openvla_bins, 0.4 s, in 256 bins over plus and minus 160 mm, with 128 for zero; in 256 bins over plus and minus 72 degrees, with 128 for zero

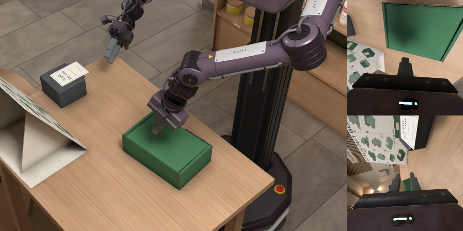R -222 -201 1933, -36 87 -35, 17 42 89, 25. L -51 41 1650, -37 59 72, 71 68 -19, 0. Base. Camera 1385, 3 -70 -72

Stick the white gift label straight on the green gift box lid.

102 109 148 115 120 131 59 127 128 128 128 128 128 0 128 128 128
